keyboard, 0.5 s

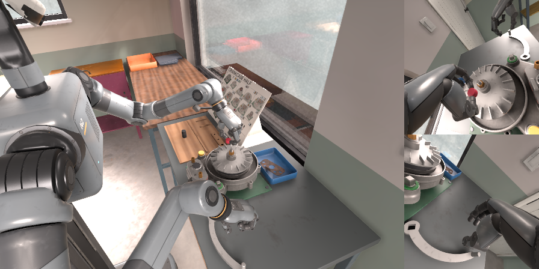R 57 597 369, -1 100 -2, 95 1 31, 38, tips 16 19 124, 26 74 125, 6 74 125, -13 41 66. L 68 540 703, -1 100 1, -74 -1 67, 7, tips 17 -29 107, 25 -61 109, 6 -44 65, -13 -42 59. Base. Camera 702, -5 58 82, 100 8 0

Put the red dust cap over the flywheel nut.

L> d9 f1 s29 q3 x7
